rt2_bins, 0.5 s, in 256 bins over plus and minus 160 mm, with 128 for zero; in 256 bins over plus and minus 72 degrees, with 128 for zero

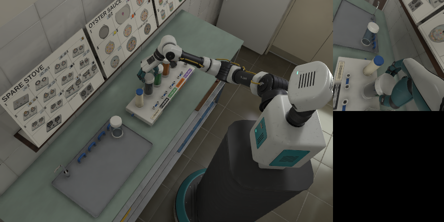R 509 -448 191, -1 -1 -100, 90 44 -1, 51, tips 13 13 124, 24 80 125, 7 80 125, -10 41 58, -21 40 53. Base. Camera 491 520 1485, -5 -51 -86, -100 -2 8

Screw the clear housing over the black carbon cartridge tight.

0 128 128 128 128 128 36 158 128 128 128 128 128 128 128 128 128 128 129 127 128 129 127 128 128 128
